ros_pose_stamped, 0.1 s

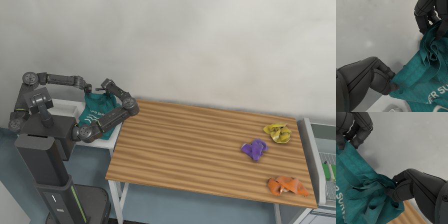R 572 -202 218, -6 -1 -100, 98 19 -6, 0, tips 22 38 102, 23 51 107, 4 46 105, -11 41 103, -23 42 92. L 571 -48 216, -6 0 -100, -99 10 6, 5, tips 11 -24 105, 18 -41 105, 4 -40 106, -11 -38 102, -23 -40 92. Base. Camera -909 -776 1651, 69 6 -72, 12 -99 3
right_pose: {position: {x: 0.5721, y: -0.2024, z: 0.2184}, orientation: {x: -0.638, y: -0.770, z: 0.021, w: 0.019}}
right_gripper: {position: 0.0000}
right_thumb: {thumb_x: 0.0220, thumb_y: 0.0377, thumb_z: 0.1023}
right_index: {index_x: 0.0228, index_y: 0.0508, index_z: 0.1066}
right_middle: {middle_x: 0.0042, middle_y: 0.0456, middle_z: 0.1054}
right_ring: {ring_x: -0.0106, ring_y: 0.0409, ring_z: 0.1026}
right_little: {little_x: -0.0234, little_y: 0.0425, little_z: 0.0917}
left_pose: {position: {x: 0.5712, y: -0.0479, z: 0.2163}, orientation: {x: 0.670, y: -0.742, z: -0.022, w: 0.021}}
left_gripper: {position: 0.0046}
left_thumb: {thumb_x: 0.0109, thumb_y: -0.0235, thumb_z: 0.1047}
left_index: {index_x: 0.0184, index_y: -0.0411, index_z: 0.1052}
left_middle: {middle_x: 0.0037, middle_y: -0.0403, middle_z: 0.1064}
left_ring: {ring_x: -0.0109, ring_y: -0.0382, ring_z: 0.1021}
left_little: {little_x: -0.0228, little_y: -0.0401, little_z: 0.0919}
base: {forward: 0.0000, left: 0.0000, turn_left: 0.000}

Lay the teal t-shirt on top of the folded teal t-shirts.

right_pose: {position: {x: 0.5840, y: -0.2048, z: 0.2007}, orientation: {x: -0.638, y: -0.769, z: 0.031, w: 0.028}}
right_thumb: {thumb_x: 0.0173, thumb_y: 0.0620, thumb_z: 0.0889}
right_index: {index_x: 0.0162, index_y: 0.0302, index_z: 0.0977}
right_middle: {middle_x: 0.0042, middle_y: 0.0363, middle_z: 0.1004}
right_ring: {ring_x: -0.0105, ring_y: 0.0417, ring_z: 0.1025}
right_little: {little_x: -0.0233, little_y: 0.0424, little_z: 0.0918}
left_pose: {position: {x: 0.5828, y: -0.0493, z: 0.1997}, orientation: {x: 0.669, y: -0.742, z: -0.033, w: 0.027}}
left_gripper: {position: 0.0000}
left_thumb: {thumb_x: 0.0166, thumb_y: -0.0586, thumb_z: 0.0884}
left_index: {index_x: 0.0150, index_y: -0.0221, index_z: 0.0953}
left_middle: {middle_x: 0.0044, middle_y: -0.0292, middle_z: 0.1000}
left_ring: {ring_x: -0.0100, ring_y: -0.0353, ring_z: 0.1000}
left_little: {little_x: -0.0227, little_y: -0.0401, little_z: 0.0919}
base: {forward: 0.0002, left: 0.0001, turn_left: 0.000}
